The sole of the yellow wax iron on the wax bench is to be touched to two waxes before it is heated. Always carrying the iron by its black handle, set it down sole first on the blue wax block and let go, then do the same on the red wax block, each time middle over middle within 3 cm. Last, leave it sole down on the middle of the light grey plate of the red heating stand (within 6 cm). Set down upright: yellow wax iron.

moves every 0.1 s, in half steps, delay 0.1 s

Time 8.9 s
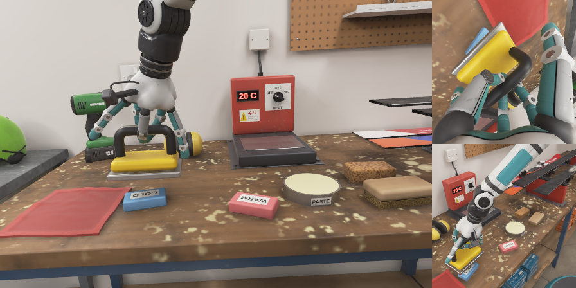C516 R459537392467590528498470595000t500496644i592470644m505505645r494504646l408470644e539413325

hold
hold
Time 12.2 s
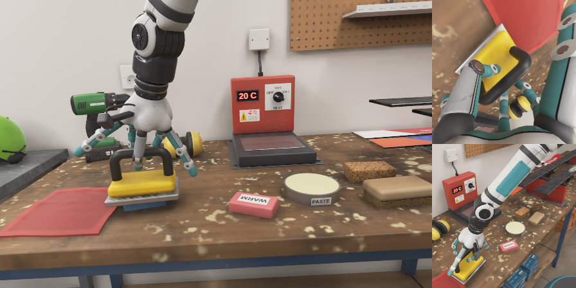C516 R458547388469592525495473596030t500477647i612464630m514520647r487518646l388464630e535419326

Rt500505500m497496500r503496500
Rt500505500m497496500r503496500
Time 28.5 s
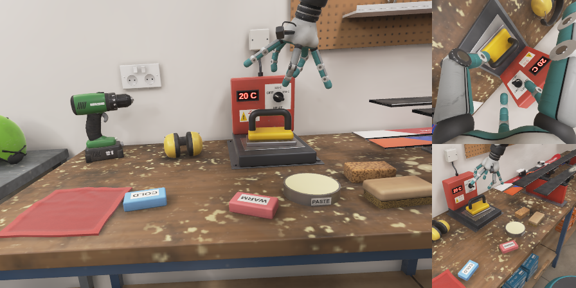C516 R549511449475591532519473594089t500448647i613463629m531543646r469543647l387463629e583402343

hold
hold
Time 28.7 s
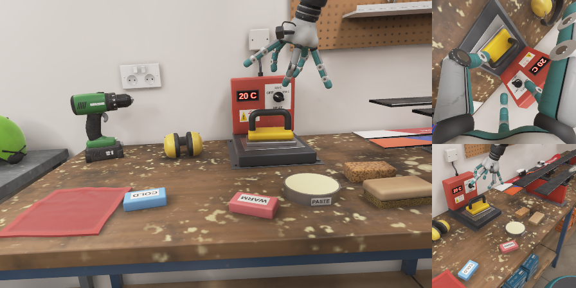C516 R549511450475591532519473594090t500448647i613463629m531543646r469543647l388464630e583402343

Rl496499497
R501498498l496499496
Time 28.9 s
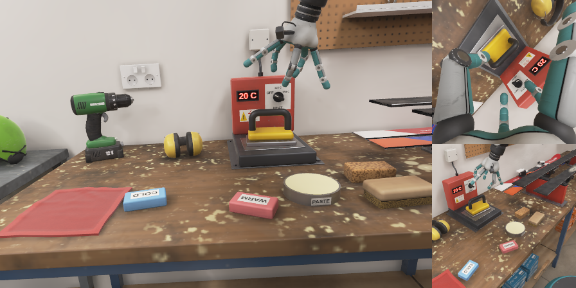C516 R549511450475591532519473594090t500448647i613463629m531543646r469543647l391464633e583403343

hold
Rl499500499
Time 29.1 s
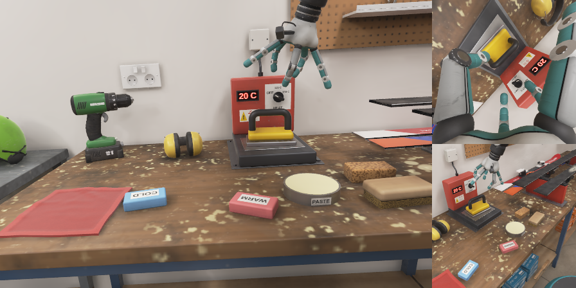C516 R549511450475591532519473594090t500448647i613463629m531543646r469543647l388464630e583403343

hold
hold
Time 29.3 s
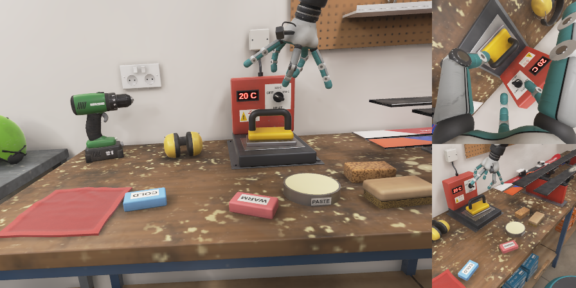C516 R549511450475591532519473594090t500448647i613463629m531543646r469543647l387464629e583403343

hold
hold
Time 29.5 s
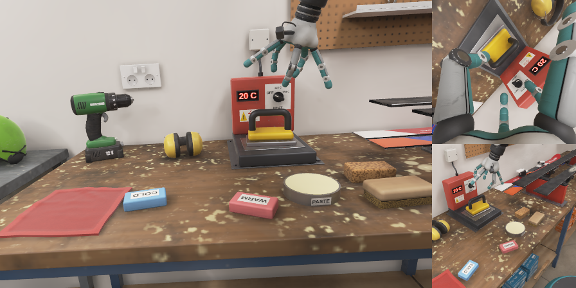C516 R549511450475591532519473594090t500448647i613463629m531543646r469543647l387464629e583403343

hold
hold
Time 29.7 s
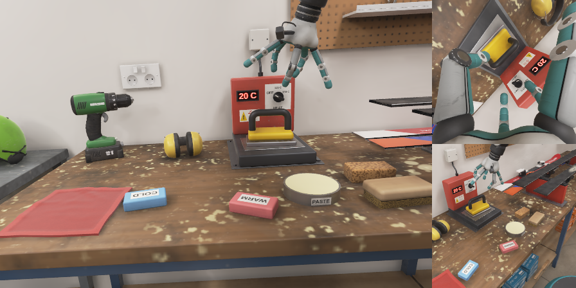C516 R549511450475591532519473594090t500448647i613463629m531543646r469543647l387464629e583403343

hold
hold
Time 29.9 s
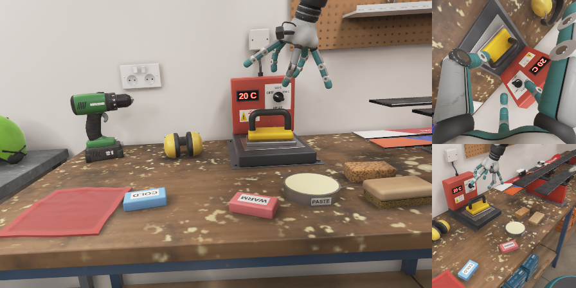C516 R549511450475591532519473594090t500448647i613463629m531543646r469543647l387464629e583403343

done
